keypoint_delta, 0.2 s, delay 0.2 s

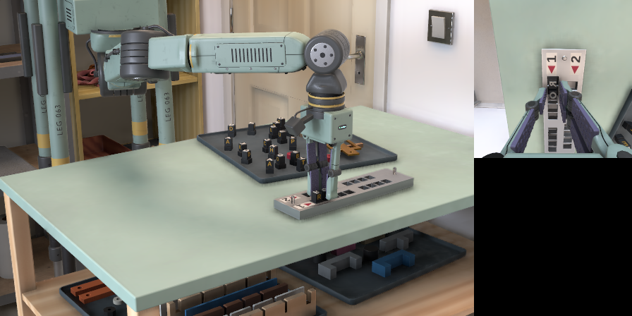R 149 491 1339, 0 100 0, -57 0 82, 23. Base. Camera 534, -1 31 95, 100 2 0

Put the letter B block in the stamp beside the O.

R500476506499500499499500499 B500500500
